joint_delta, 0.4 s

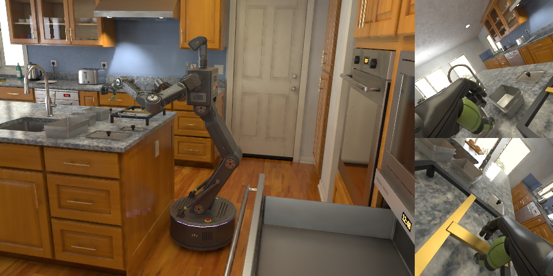R joints 51 28 -56 118 24 -101 62, 479 -93 978, 4 -2 -100, 100 -3 4, 37, tips 15 20 125, 24 72 126, 6 71 125, -10 42 60, -22 40 54. L joints 55 53 -40 97 70 -44 8, 616 229 1116, 41 -32 -85, -79 35 -51, 48, tips 15 -16 125, 21 -78 126, 4 -79 126, -13 -78 122, -28 -73 109. Torso joints 470. Base. Camera -500 2391 1487, 19 -94 -27, -98 -20 2

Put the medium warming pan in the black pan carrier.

R535529545529565502467499t500501500i500500500m500501500r500497504l501499505 L509301433492034348837474t500488500i500513500m500514500r500511500l500507500
